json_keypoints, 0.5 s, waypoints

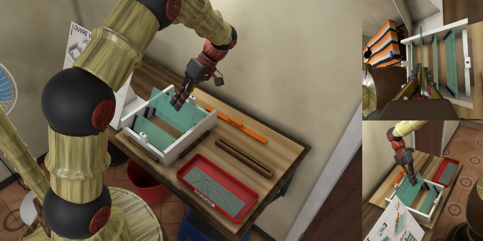R 470 283 149, -54 17 -82, 84 17 -52, 4. Camera 47 -355 851, 39 58 -72, 81 -59 -3
{"arm": {"points": [535.1, 262.3, 248.1, 459.9, 280.9, 155.7, 480.2, 285.1, 143.2]}}

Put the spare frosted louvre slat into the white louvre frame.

{"arm": {"points": [530.7, 261.4, 241.4, 457.2, 280.6, 148.0, 474.0, 284.0, 137.7]}}
